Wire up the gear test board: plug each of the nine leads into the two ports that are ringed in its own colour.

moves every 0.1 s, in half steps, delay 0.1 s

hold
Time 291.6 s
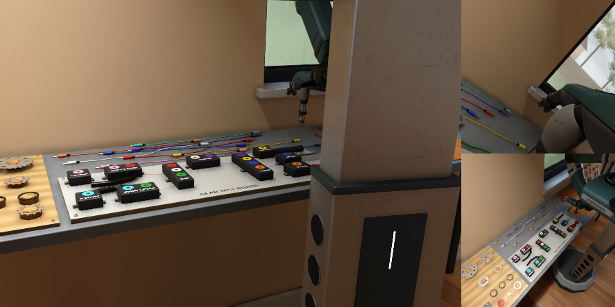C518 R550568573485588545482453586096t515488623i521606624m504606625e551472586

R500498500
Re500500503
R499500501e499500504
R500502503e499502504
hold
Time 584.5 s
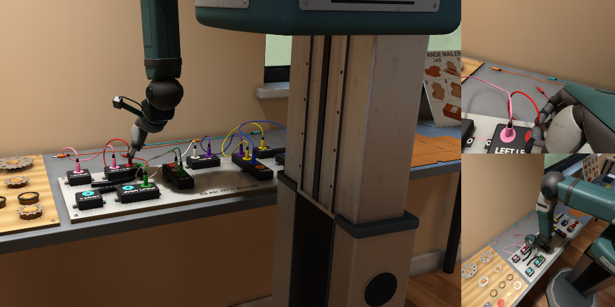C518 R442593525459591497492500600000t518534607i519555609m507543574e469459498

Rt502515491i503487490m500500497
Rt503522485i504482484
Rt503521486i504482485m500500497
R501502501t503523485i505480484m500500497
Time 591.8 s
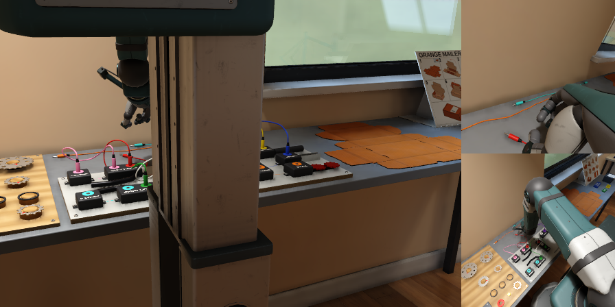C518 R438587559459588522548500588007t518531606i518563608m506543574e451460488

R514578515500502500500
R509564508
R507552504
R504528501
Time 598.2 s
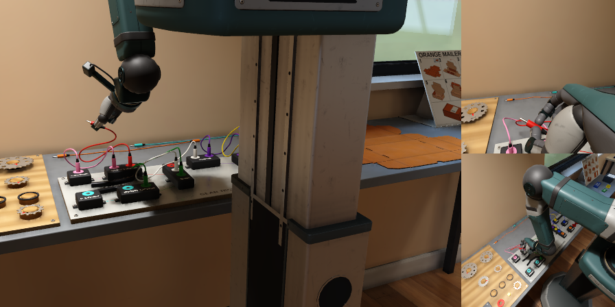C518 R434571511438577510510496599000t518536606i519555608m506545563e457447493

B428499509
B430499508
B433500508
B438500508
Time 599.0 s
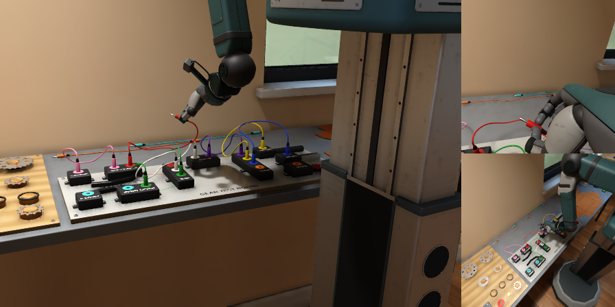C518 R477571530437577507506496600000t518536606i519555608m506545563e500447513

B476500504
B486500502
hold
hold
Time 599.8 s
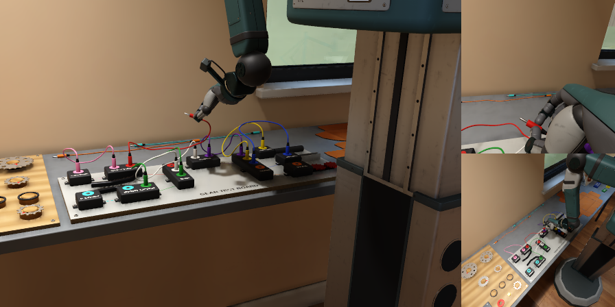C518 R482571533437577507505496600000t518536606i519555608m506545563e505447515

hold
hold
hold
hold
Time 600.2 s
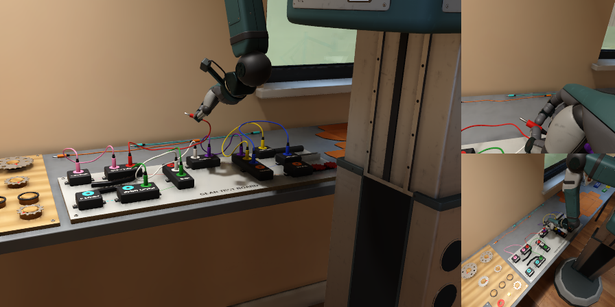C518 R482571533437577507505496600000t518536606i519555608m506545563e505447515

hold
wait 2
R496498499508490491500
R491498498516480482500
R489496498524472476500
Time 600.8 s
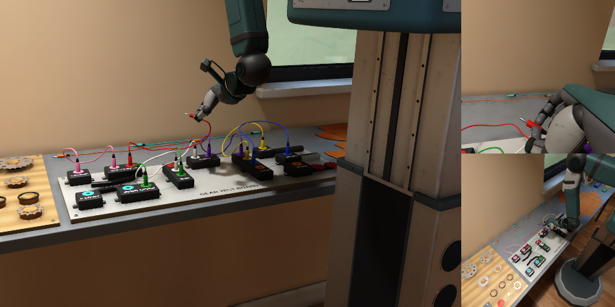C518 R482571533439579507503494600000t518536606i519555608m506545563e505447515

R486496498528468471500
R483496495533464468500
R481496494535462467500
R481498494535462467500
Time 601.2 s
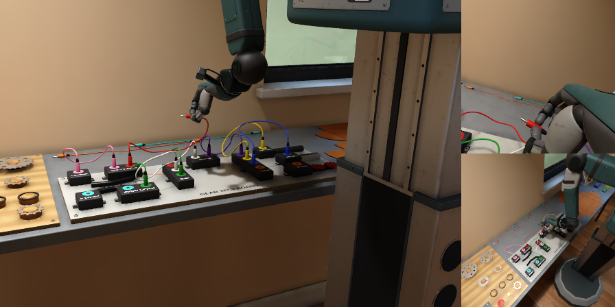C518 R479570532456589513473473593000t518536606i519555608m506545563e503446513

R483498495536462465500
R483498493536462465500
R483498493538462466500
R483498493538464466500
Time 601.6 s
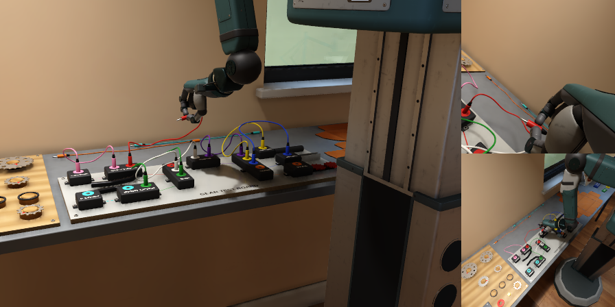C518 R476570532474593527442462572000t518536606i519555608m506545563e499445510

R484500491538464466500
R484502491539464468500
R484504491539464468500t501506497
R485506492539466468500
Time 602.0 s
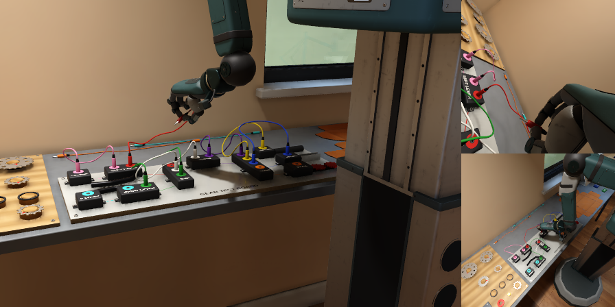C518 R474570531485587548417463542000t518536606i519555608m506545563e496447507

R485508492542466468500
R485512492543466469500
R485518492543468469500
R485526492543470469500
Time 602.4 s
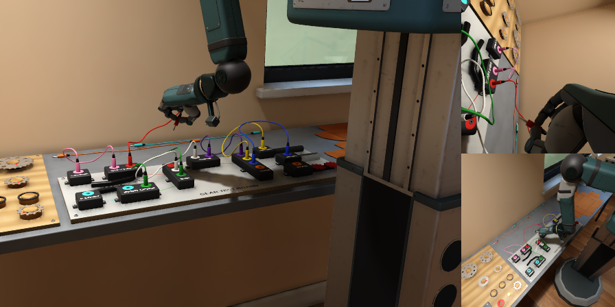C518 R471571530490571570404476510000t518536606i519555608m506545563e492452505

R487538494542470470500
R487556494531478477500
R491570495518486486500
R493566496509492492500
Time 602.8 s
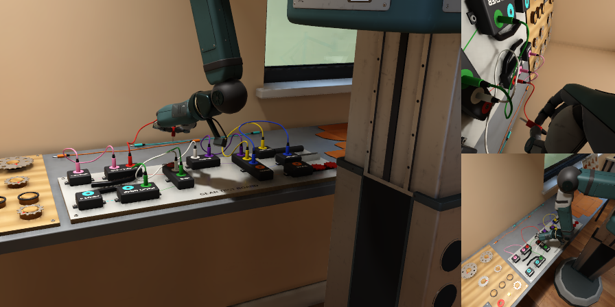C518 R468580530487553584401494488000t518536606i519555608m506545563e490466503

R496552496505496497500t501508496i502492495
R497530497t501509496i502491495
Rt500506497i501494497
hold
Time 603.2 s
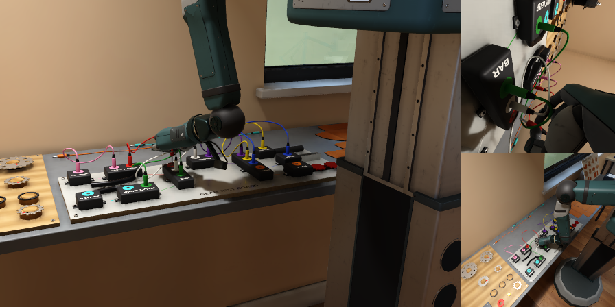C518 R467589530486550585401497486000t518536606i520555608m506545563e490473502

hold
Ri501493496
hold
hold
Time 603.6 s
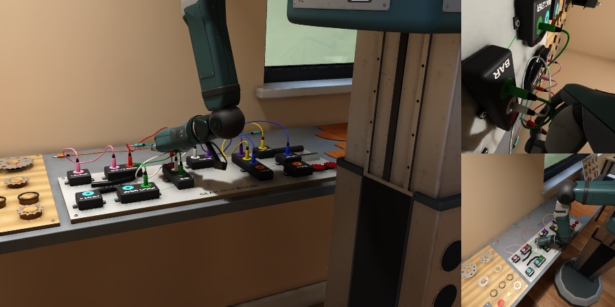C518 R467589529486550585401497486000t518536606i519555608m506545563e490473502

R499500499
hold
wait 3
R500508500502498494500
R500514500504496490500
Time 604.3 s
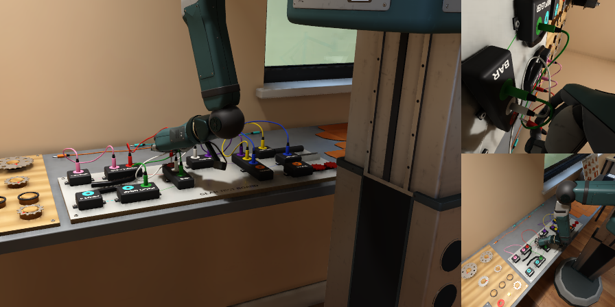C518 R467590529486550585401497485000t518536606i519555608m506545563e490474502

R500514500
R500508500
R500506500
R500504500
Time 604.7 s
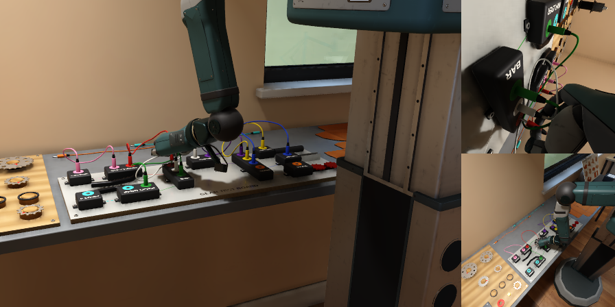C518 R467592529486550586401501484000t518536606i519555608m506545563e490475502

R502506494
R504506490499498499500t500507497
R502506489t501508496i502491495
R501506493496500499500t501510495i502490494
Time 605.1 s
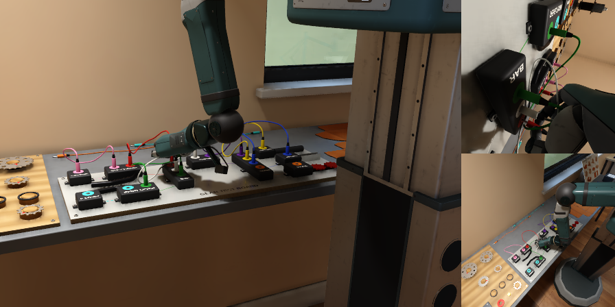C518 R467593528486550585401502483000t518536606i519555608m506545563e489476501

R504506496490504499500t501511494i502489493
R504506498481506497500t502512493i503487492
R503506503474510496500t502514492i502486491
R502504507471512496500
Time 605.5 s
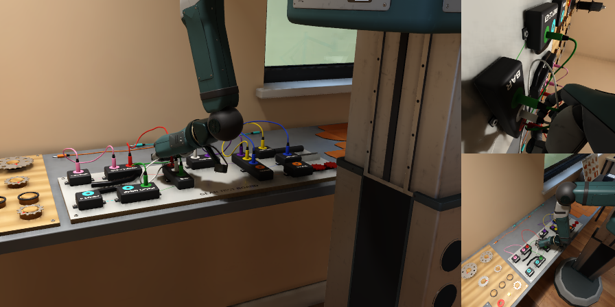C518 R467594527488556582401501485000t516536606i521555609m506545563e489473501

R502504504489506498500
R501506499506496500500
R503506497503498500500
R503506500493504499500
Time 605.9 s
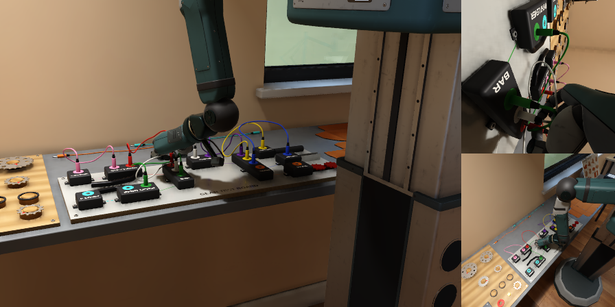C518 R467594528492562578401501488000t516537606i520555609m506545563e489470502

R503504503491504498500
hold
hold
hold
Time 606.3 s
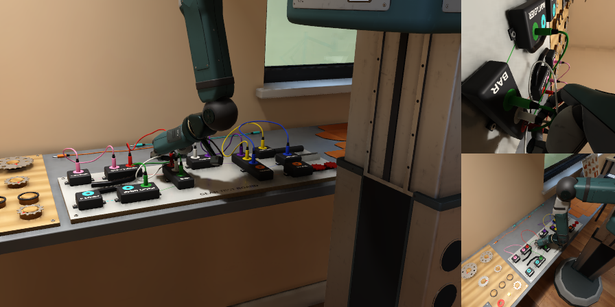C518 R467595528494565575400502490000t516537606i520555609m506545563e489469502

hold
hold
hold
hold
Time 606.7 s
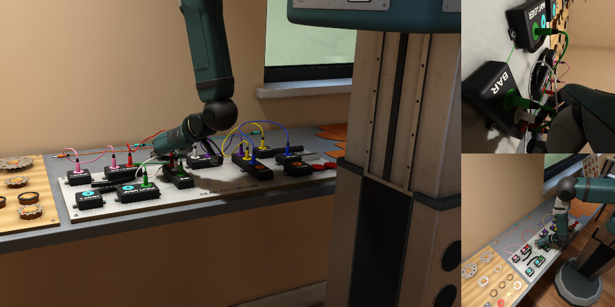C518 R467595528494565575400502490000t516537606i520555609m506545563e489469502

hold
R504504496514494502500
R505504494524488503500t503514492i502485490
R504504498511494499500
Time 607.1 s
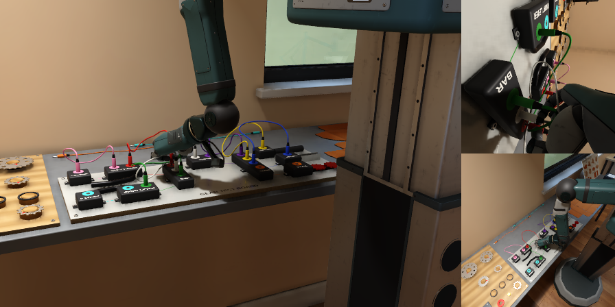C518 R467594528490559580401501486000t516536606i520556609m506545563e489473501

R503504503494504498500
R504504501497502500500
R504506498507496501500
R501506499504498498500
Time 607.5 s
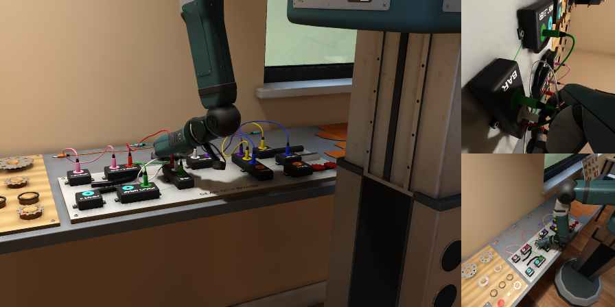C518 R467595528490558581401501486000t516536606i519556609m506545563e489473501

R501506501494502498500
hold
R504506501497502500500
hold
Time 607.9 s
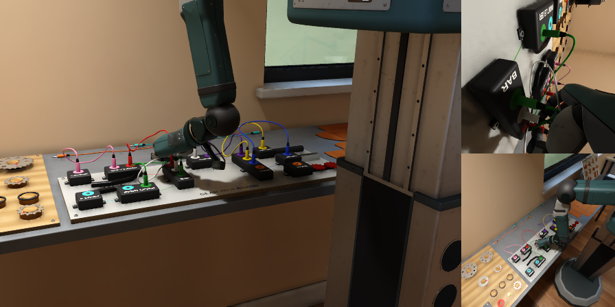C518 R467595528491561579401502487000t516537606i519556609m506545563e489472502

hold
R502506504476514503500
R502504507452530506500t503510494i502490493m500500502
R502494510438542507500t502502498i500498497m500499507
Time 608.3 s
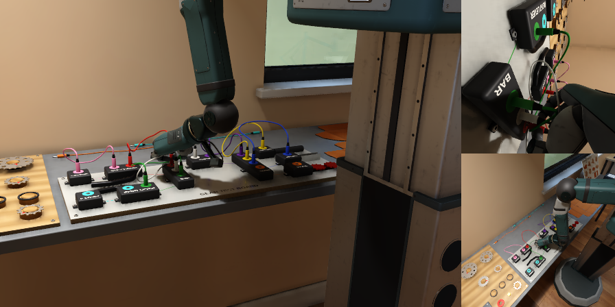C518 R467595528497573569400498498000t516537606i520556609m506545563e490467503

R502484507435548507500t502497501i499505499m500500508
R500476506447544506500t501495501i497505499m500501507
R499476504462534504500i498505499m500500507
R499486504480518501500i499503500m500500506
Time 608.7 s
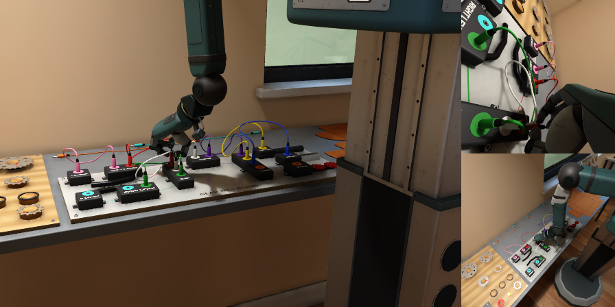C518 R468593528510593536404499528004t517533606i518561608m506544572e492454505

R499494501492506501500t500504500i500495500m500499504
Ri500496500m500500501
R500500500500500500500i500495500m500500499
Ri500495500
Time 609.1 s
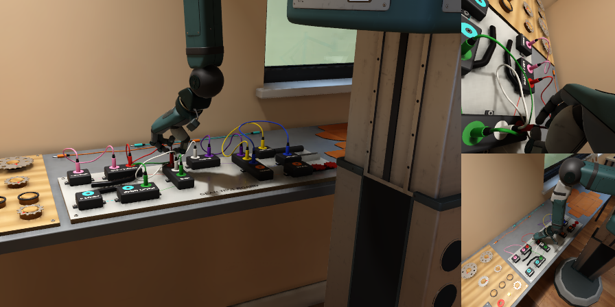C518 R468592528511594532405500531000t517536606i518558608m506544575e492453505

Rt500501500
Rt500501500i501495500
Rt501501499i501496498
Rt502511493i503488492m500500498
